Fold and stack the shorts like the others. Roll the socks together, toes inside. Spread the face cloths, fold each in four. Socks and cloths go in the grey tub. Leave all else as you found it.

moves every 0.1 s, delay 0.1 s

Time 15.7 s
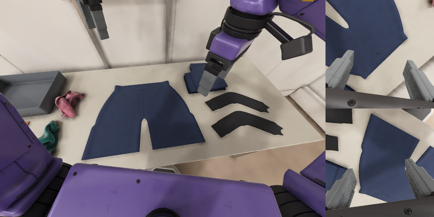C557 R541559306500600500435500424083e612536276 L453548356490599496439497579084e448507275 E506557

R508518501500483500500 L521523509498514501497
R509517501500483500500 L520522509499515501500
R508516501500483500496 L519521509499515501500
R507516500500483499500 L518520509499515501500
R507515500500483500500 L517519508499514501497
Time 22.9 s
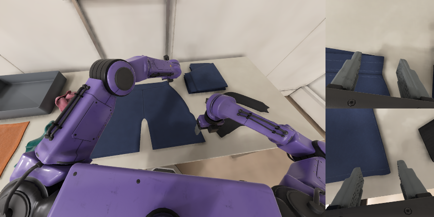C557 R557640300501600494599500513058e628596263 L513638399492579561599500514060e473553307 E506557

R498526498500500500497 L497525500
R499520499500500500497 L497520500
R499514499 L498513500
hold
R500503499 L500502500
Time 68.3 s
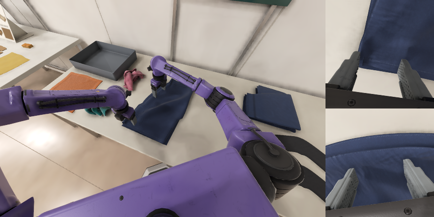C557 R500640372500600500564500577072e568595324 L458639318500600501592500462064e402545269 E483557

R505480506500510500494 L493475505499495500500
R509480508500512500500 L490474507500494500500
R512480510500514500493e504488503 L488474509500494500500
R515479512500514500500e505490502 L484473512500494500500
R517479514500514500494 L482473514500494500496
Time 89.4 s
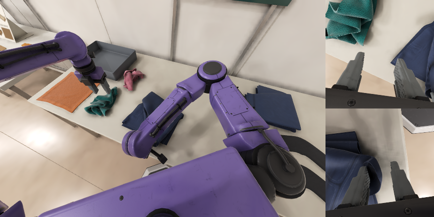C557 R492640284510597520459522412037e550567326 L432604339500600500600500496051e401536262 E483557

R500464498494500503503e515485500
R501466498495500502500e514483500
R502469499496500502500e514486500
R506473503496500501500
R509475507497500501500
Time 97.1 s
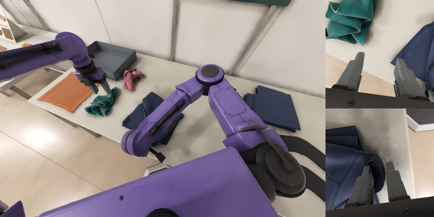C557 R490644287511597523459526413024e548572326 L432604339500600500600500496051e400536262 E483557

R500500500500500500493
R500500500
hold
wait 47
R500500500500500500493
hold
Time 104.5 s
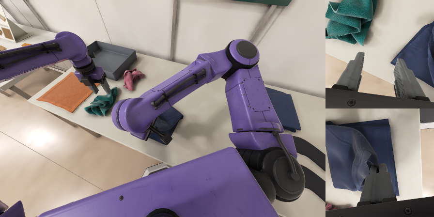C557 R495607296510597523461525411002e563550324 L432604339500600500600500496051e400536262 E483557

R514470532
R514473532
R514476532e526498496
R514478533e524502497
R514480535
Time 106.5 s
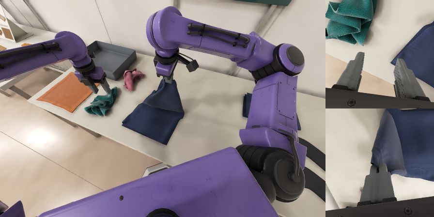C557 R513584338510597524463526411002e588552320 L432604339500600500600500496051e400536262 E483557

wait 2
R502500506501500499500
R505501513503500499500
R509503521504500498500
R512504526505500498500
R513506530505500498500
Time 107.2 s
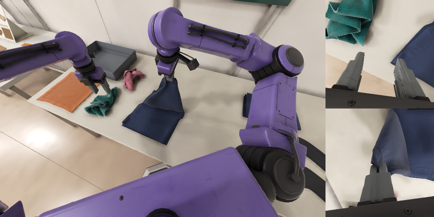C557 R515585345512595528464530412002e589553320 L432604339500600500600500496051e400536262 E483557

R514508533505500498500
R515510536505500498500e505521503
R516511538505500498500
R516512539505500498500
R517513539505500498500
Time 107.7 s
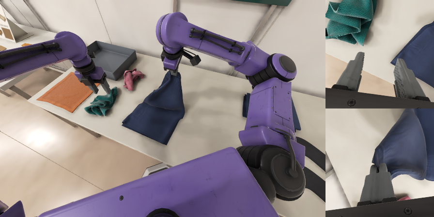C557 R521590360514593533465536414002e591561321 L432604339500600500600500496051e400536262 E483557

R516514537505500498500
R515515535505500498500
R514516533506500498500e502522501
R513518532506500498500
R513521532506500498500
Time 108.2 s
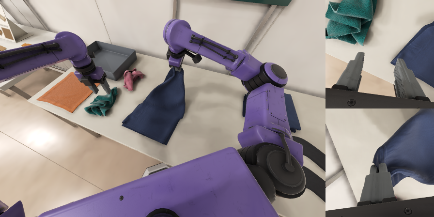C557 R527596373516591539465542416002e593569321 L432604339500600500600500496051e400536262 E483557

R513524531507500498500
R513529531507499497500
R513532530507499497500e502524498
R512535529507499497500e501523498
R511536527507500498500e502521497
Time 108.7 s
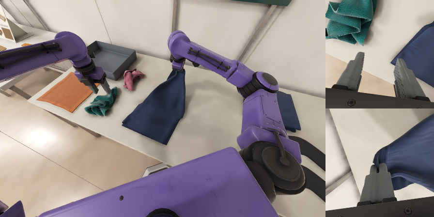C557 R532608386520586546467550420002e593578321 L432604339500600500600500496051e400536262 E483557

R509536524507500498500e501520497
R508536520507500498500
R506537516507499498500
R505538514506499498500
R505539512506500498500
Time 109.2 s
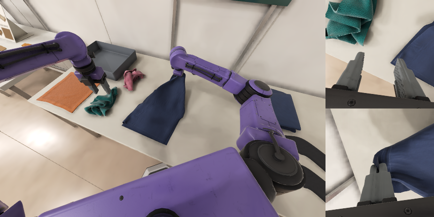C557 R536625395523581554470559425002e594585320 L432604339500600500600500496051e400536262 E483557

R504539510505500498500e499515497
R503535507505500498500e499515497
R502528505505499498500
R501517503
hold
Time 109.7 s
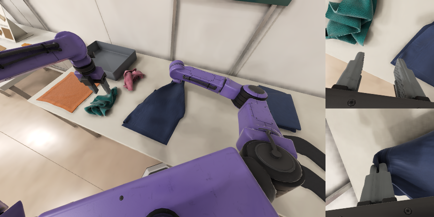C557 R537636398525577559471564429002e593590319 L432604339500600500600500496051e400536262 E483557

R500502500501500500500
hold
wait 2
R500504500
R500508500500500500510
R500509500500500500505
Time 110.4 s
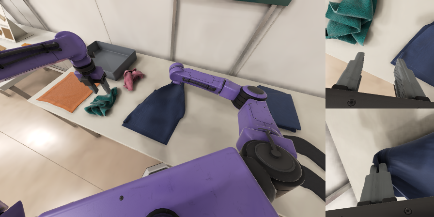C557 R537638398525577559471564429009e593590319 L432604339500600500600500496051e400536262 E483557

R500507500500500501504
R500504500499500501500
R500502499498500501510
hold
R499499499498500501508
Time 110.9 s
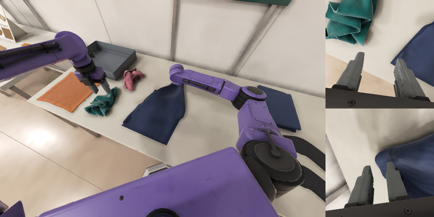C557 R537640398524578558471563428033e593590319 L432604339500600500600500496051e400536262 E483557

R499497498496500501500
R499491495493500503504
R498475488490500504500e503491501
R497459481487500506504e505485501
R497450475486500506500e506482501
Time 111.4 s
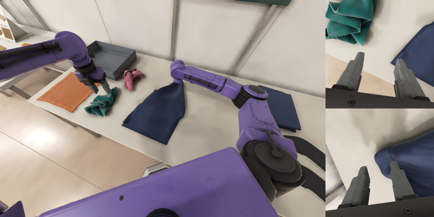C557 R536634395520584550468554422041e594588319 L432604339500600500600500496051e400536262 E483557

R498450472485500506504 L500500499500501500497
R501457469487500505500 L501502499500503500500
R505465467488500504503 L503503499500505500500
R511471464490500504500 L506506498500507500500
R516474461490501503504e523486488 L508509497500507500500
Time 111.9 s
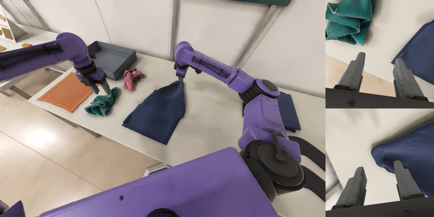C557 R537617382514593535465537414048e599580318 L433605339500600500600500491048e400537262 E483557

R521475457491501503500e528488483 L511512495500508500500
R524477455491500503504 L512513495500507500497
R527478453491500503500 L514515494500508500500
R530480452490500504503 L514517494500507500500
R532481452490501504500 L515518493500508500500
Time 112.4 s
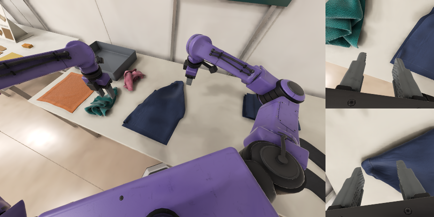C557 R547607364509597524464525410059e612574309 L438611337500600500598500480045e400538264 E483557

R532483453490500504504 L515518493500507500497
R531485455490500503500 L515517493500507500500
R530487458490500503504 L515517494500507500500
R528489462490501503500 L514516494500508500500
R526491466490501503504 L512514495500508499500
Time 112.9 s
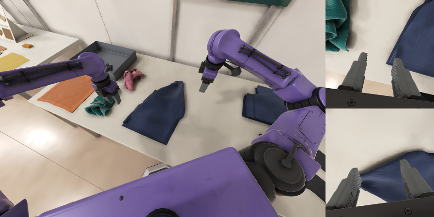C557 R559601346504599511463512408067e624570295 L444618334499600500595500470042e401540266 E483557

R522494472490500503500 L510511496500507499500
R518495478491500503500 L508509496500507500497
R511498486493500502500 L505506498501505500500
L503503499
R502500498
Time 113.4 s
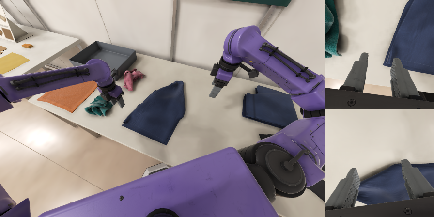C557 R566599338500600500462500407071e628569287 L447622333500600500592500462039e401542267 E483557

hold
hold
hold
hold
R494501497500500500495 L501500499500494500497
R487503495500500500490 L502500499500489500496
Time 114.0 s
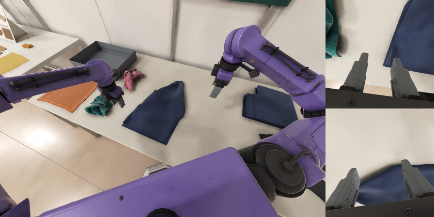C557 R566599338500600500462500407066e628569287 L447622333500600500593500463036e401542267 E483557

R481505492 L504500498500485500500e504497501
R478506491500500500495 L505501498500483500497
R476508490 L506502498499483500500
R474509489500500500495 L506502498499483500500
R472510488e492504516 L506501498500483500500
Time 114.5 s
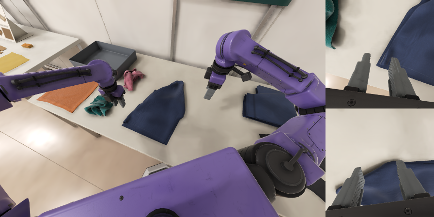C557 R557602334500600500462500408051e626569292 L449622332500600500599500485032e403540267 E483557

R470511488500500501495e489505517 L507501498500483500496
R469512487 L507502497500483500500
R468513487500500501496 L508503497500483500497
R467514487 L508503497500483500500
R467514486500500500495 L509503498500483500500
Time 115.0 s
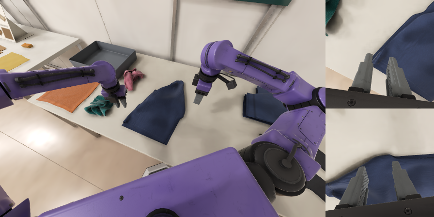C557 R545606329500600500462500408042e621571299 L452622331500600500600500509025e406537268 E483557

R467515486 L508503497500483500500
R467516486500500500495e480508522 L509503498500483500495e506494501
R467517486 L508503497500483500500
R467517486500500501495 L509504497500483500500
R468517487 L509505497500483500500
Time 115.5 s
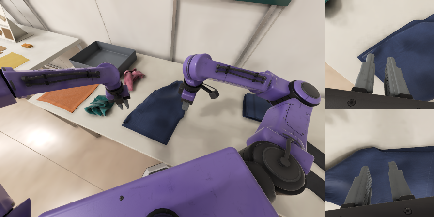C557 R530614323500600500462500408027e612574309 L456624330500600500593500536020e410535269 E483557

R469518487500500501495 L509505497500483500495
R471518487 L509505498500483500500
R472519488500500500496e475512517 L509505498500483500500
R474519489 L508505498500483500500
R476519490500500500495 L508506498500483500496
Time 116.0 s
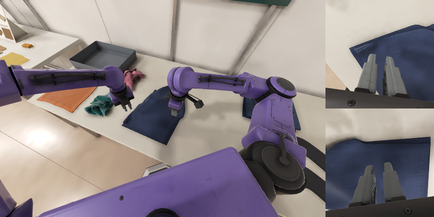C557 R519621318501600500462500408018e602577316 L459626329500600500583500555015e414532270 E483557

R479518490 L508506498500483500500
R481519490500500501497 L508507498500483500500
R483519491 L508508498500483500500
R485521493e488516504 L508510498500483500500
R487523494 L508515498500483500500
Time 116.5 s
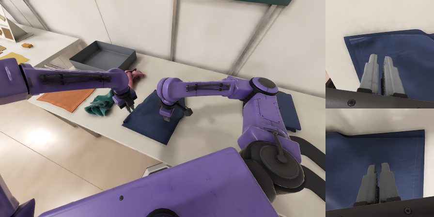C557 R511629315500600500462500408009e594581320 L463629329500600500567500574011e419531272 E483557

R488525494 L508521498500483500497
R489527494 L508526499500483500500
R490527494500499500503 L507528499500483500500
R492523496500500500503e493515500 L506526499500483500500
R494518497500500500496e495514499 L504521499500484500500
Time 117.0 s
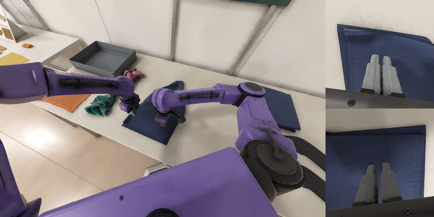C557 R506641312500600500462500408012e590588321 L466640328500600499545501589007e425533276 E483557

R497511498 L503513500500488500500
hold
hold
hold
hold
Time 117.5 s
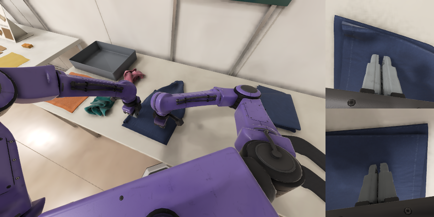C557 R506643312500600500462500408006e589591320 L466643328500600499538501593007e428534277 E483557

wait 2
R500503500 L500503499
R500506500 L500506499501501500500
R500510500 L500510499
R500512500 L500512500
R500512500 L500511500
R500510500 L500509501
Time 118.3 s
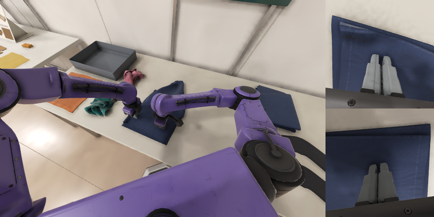C557 R506646312500600500462500408006e589592320 L466646328500600500538500592007e428535278 E483557

R500506500 L500506500
L500503500501500500497
hold
L500501500
L500501500500500500508
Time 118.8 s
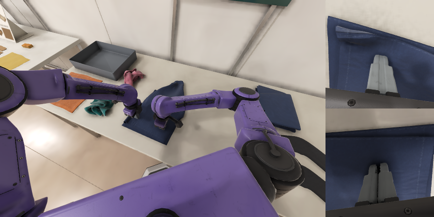C557 R506648312500600500462500408006e589593320 L466648328500600501538499592000e429536279 E483557

hold
hold
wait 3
R499501497 L499501497
R498501494 L497501494
R496501489 L496501489e493497496
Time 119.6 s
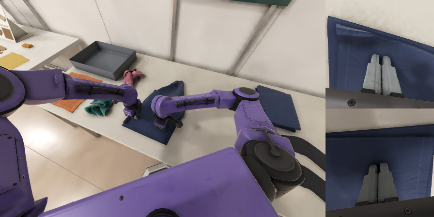C557 R506648312500600500462500408006e589593320 L466648328500600501538499592006e428535279 E483557

R494501486 L494501486e492496495
R493501483 L493501483
R492500481e490506502 L491501482
R492500480500499500500 L491501480
R491501478 L491501478
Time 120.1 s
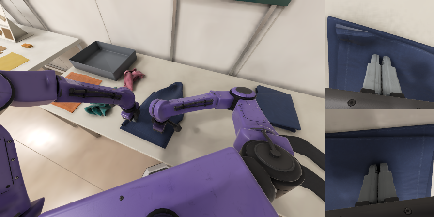C557 R503648306500600500462500408006e585594321 L464648322500600501538499592006e426533276 E483557

R490501477 L490501477
R490501476 L490501476
R490501476 L489501476
R490501476 L489501475
R490501476e482504503 L489501476
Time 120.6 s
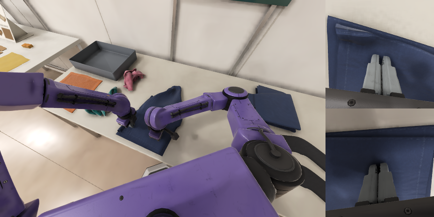C557 R500648297500600500463500407006e578594322 L460648313500600501538499592006e424528272 E483557

R490500477e482505502 L490501476
R491501477 L490501477
R491501478 L491501478
R492501480 L491501480
R492500482 L492501481
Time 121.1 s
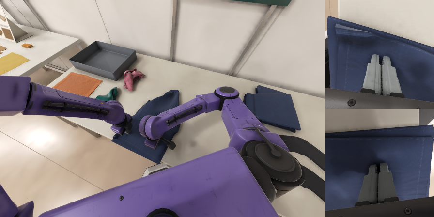C557 R495648287500600500462500407006e571595323 L456648303500600501538499592006e422524268 E483557

R493501484 L492501483
R494501485 L493501485
R495501488e491504500 L494501488
R496500491e492505499 L496501490
R498501494e496504499
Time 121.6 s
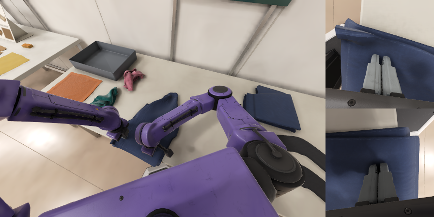C557 R493648281500600500463500407006e565596324 L454648298500600501538499592006e422522265 E483557

R499501497
hold
L499501499
hold
hold
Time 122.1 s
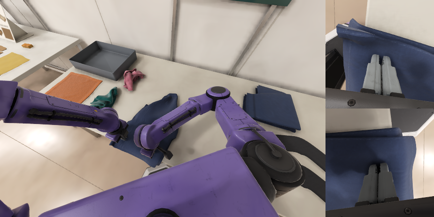C557 R493648280500600500463500407006e565596324 L453648296500600501538499592006e422521265 E483557

hold
hold
hold
hold
hold
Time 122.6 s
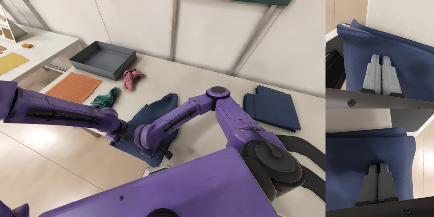C557 R493648280500600500463500407006e565596324 L453648296500600501538499592006e422521265 E483557

hold
hold
hold
hold
hold
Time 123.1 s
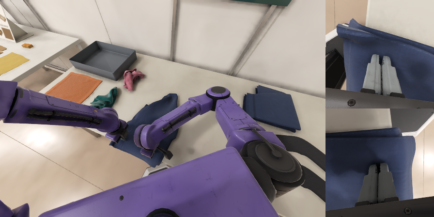C557 R493648280500600500463500407006e565596324 L453648296500600501538499592006e422522265 E483557

hold
hold
hold
hold
hold
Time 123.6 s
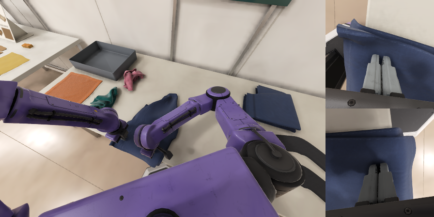C557 R493648280500600500463500407006e565596324 L453648296500600501538499592006e422522265 E483557

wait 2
R500495500500500500505 L499495500500500500504
R501489500500500500509 L499489500500500500509
R502481502 L499481501
R503476503500500500504e502484505 L499476502500500500504
R503472504e502482505 L499473503
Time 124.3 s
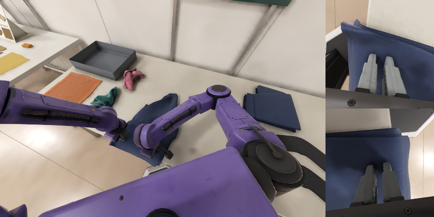C557 R494643281500600500462500407019e565592325 L453643297500600501538499592019e420519261 E483557

R504472505500500500507 L499472504500500500507
R504472508501499500500 L498473505501499500500
R504474511502498499509 L497474507502498499509
R505474519503497499500e508478503 L494474511503497499500
R506474527504496498509e511479502 L492474516504496498509
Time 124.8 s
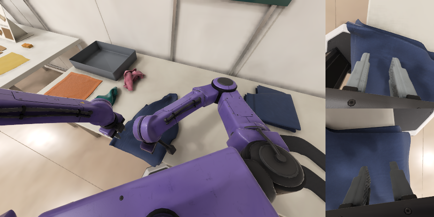C557 R495633283500600502464501407035e566583327 L452633299501600502537498593035e415516253 E483557

R508473538505495498500e520482501 L489474522504495498500
R509474545505495498509e521483499 L487473526505494498508
R510474550506495498500e526485499 L486474528505494499500
R510475551506495498509e525487498 L486475529505495499509
R510477550506494498500 L486478528505495499500
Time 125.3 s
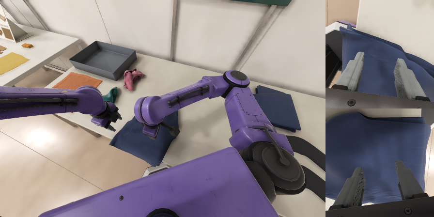C557 R498622300502600508470508405062e576576326 L448622308503600509530491595061e411515247 E483557

R509480546505494498508 L487480527505495499509
R508484540505495498500 L488484522505494498500
R507488532505495498500 L491488518505495498500
R504493519 L494492511504496499500
R502496510503498499500e503503500
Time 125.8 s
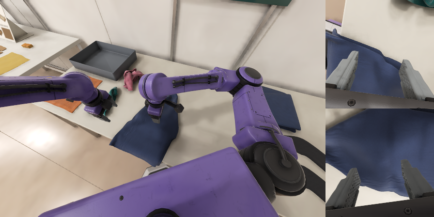C557 R502615317503599515478516404070e581573325 L443615317504599516523484596070e409516245 E483557

Re499502500
R500500500
hold
hold
B500500498
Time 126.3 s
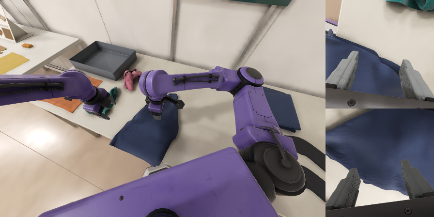C557 R502614318504598517479518404070e581574325 L442614318504598517521482596070e409515245 E483557

B500500493
B499500485
B498500477
B498500468
B498500461
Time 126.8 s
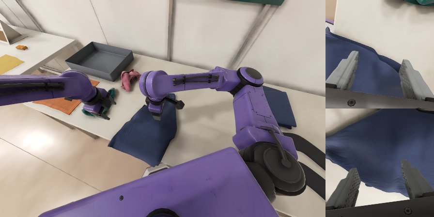C557 R502614318504598517479518404070e581574325 L442614318504598517521482596070e409515245 E483557

R501500500 L501500500 B497500453
R501500501 L501500501 B496500447
B496500440
B496500434
R501500500 L501500500 B495500429
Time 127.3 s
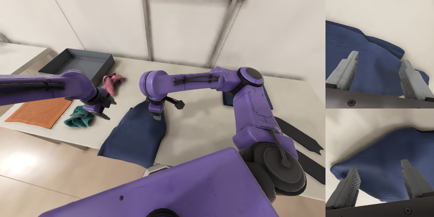C557 R502614318504598517479518404070e584574323 L442614319504598517521482596070e410515248 E483557

B495500424
B495500420
B495500417
B494500414
B494500412
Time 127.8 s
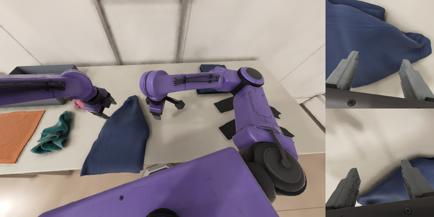C557 R502614318504598517479518404070e585574323 L443614319504598517521482596070e410515248 E483557

B494501410
B494501410
B494501410
B495501412
B495501414
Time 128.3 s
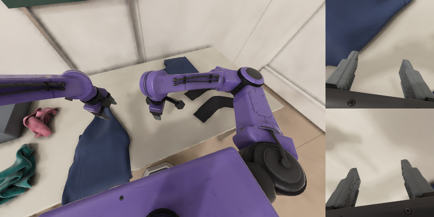C557 R502614318504598517479517404070e581574325 L443614319504598517521482596070e409515245 E483557

B495501416
B494501420
B495500424
B495500429
B496500434
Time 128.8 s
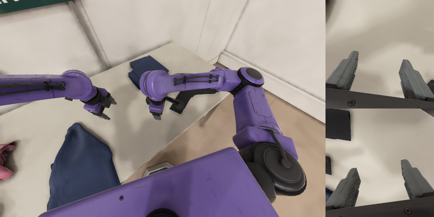C557 R502614318504598517479518404070e584574323 L442614319504598517521482596070e410515248 E483557

B496500440
B497500446
B497500453
B497500461
B498500469
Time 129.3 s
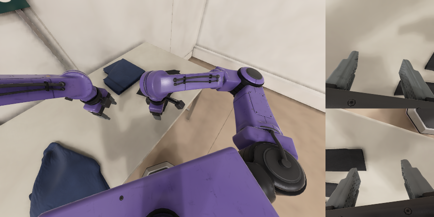C557 R502614318504598517479517404070e583574324 L443614319504598517521482596070e410515246 E483557

L499500499 B499500476
R499500500 B499500484
R498500500 L498500499 B499500492
B495500498
B487500501
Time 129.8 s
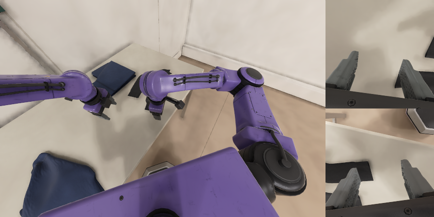C557 R502614318504598517479517404070e581574325 L442614318504598517521482596070e409515244 E483557

B475500501
B464500501
B454500500
B445500500
B438500500
